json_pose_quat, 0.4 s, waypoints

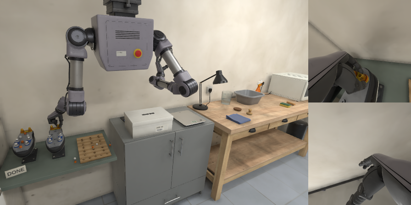R 236 -423 664, 2 -73 68, 82 40 41, 96, tips 15 -12 123, 26 105 124, 5 106 125, -16 106 122, -40 102 103. L 370 392 190, 0 -1 -100, -67 -75 1, 11, tips 15 -27 125, 22 -65 125, 5 -43 74, -11 -40 66, -27 -37 59. Base. Camera -971 302 813, 83 -43 -34, -45 -89 3
{"right": {"position": [0.236, -0.423, 0.664], "rotation": [0.816, 0.349, 0.191, -0.420], "gripper": 0.096, "thumb": [0.015, -0.012, 0.123], "index": [0.026, 0.105, 0.124], "middle": [0.005, 0.106, 0.125], "ring": [-0.016, 0.106, 0.122], "little": [-0.040, 0.102, 0.103]}, "left": {"position": [0.370, 0.392, 0.190], "rotation": [0.006, 0.934, -0.356, 0.003], "gripper": 0.011, "thumb": [0.015, -0.027, 0.125], "index": [0.022, -0.065, 0.125], "middle": [0.005, -0.043, 0.074], "ring": [-0.011, -0.040, 0.066], "little": [-0.027, -0.037, 0.059]}, "base": [0.000, 0.000, 0.000]}

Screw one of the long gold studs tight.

{"right": {"position": [0.237, -0.423, 0.664], "rotation": [0.812, 0.354, 0.194, -0.422]}, "left": {"position": [0.369, 0.390, 0.191], "rotation": [0.001, 0.997, 0.076, 0.000], "gripper": 0.010, "index": [0.022, -0.064, 0.125], "ring": [-0.012, -0.040, 0.065], "little": [-0.027, -0.038, 0.059]}}
